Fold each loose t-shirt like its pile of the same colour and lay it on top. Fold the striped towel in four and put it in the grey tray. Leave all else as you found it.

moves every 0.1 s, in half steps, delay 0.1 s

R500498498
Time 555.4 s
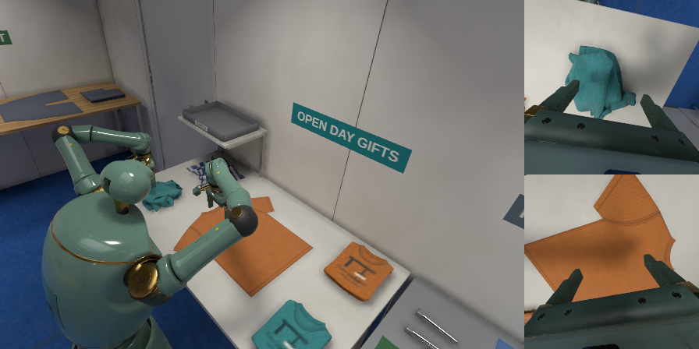C534 R466711479500600500435500576110e494656412 L372724548500600499435500576110e307652522

R507496493500504500500
R520494483500510500500 L500498498
R537490469500518500500
R549486458500526500500
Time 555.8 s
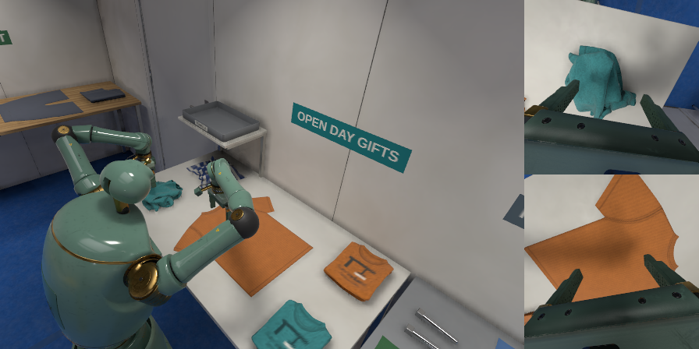C534 R469711477500600500439500579110e495656410 L372724549500600499435500576110e307652523

R560482450500532500500
R566482448500534500500
R568480445500534500500
R570480443500534500500
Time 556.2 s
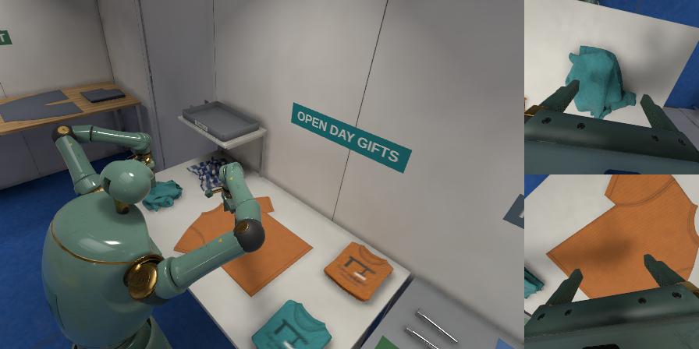C534 R482707467500600500459500591110e499655397 L373724548500600499435500576110e307652522

R570480443498536498500
R570480443498536498500
R568480445500536500500
R568480443500534500500
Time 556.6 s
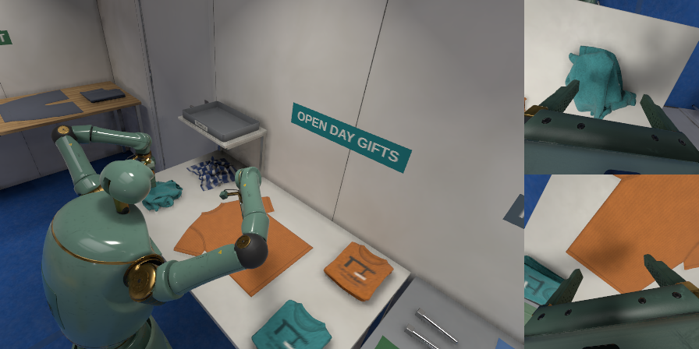C534 R497703455500600500484500599110e501655384 L373724548500600499435500576110e307652522

R570482443498534500500
R570480445498536498500
R570480445498536498500
R568480443500534500500
